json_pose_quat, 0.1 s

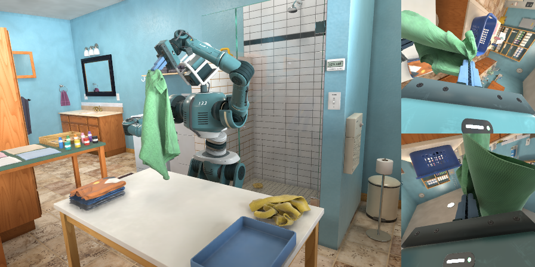R 527 114 1105, 90 43 0, -43 90 1, 2. L 516 148 1422, 79 1 -61, 61 1 79, 3. Base. Camera 1258 973 1382, -76 -62 -20, -63 78 -5
{"right": {"position": [0.527, 0.114, 1.105], "rotation": [0.690, -0.154, 0.689, 0.161], "gripper": 0.002}, "left": {"position": [0.516, 0.148, 1.422], "rotation": [0.309, 0.632, 0.638, 0.312], "gripper": 0.003}, "base": [0.000, 0.000, 0.000]}

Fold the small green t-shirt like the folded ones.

{"right": {"position": [0.528, 0.106, 1.106], "rotation": [0.688, -0.166, 0.691, 0.149], "gripper": 0.000}, "left": {"position": [0.517, 0.150, 1.421], "rotation": [0.310, 0.632, 0.638, 0.313], "gripper": 0.000}}
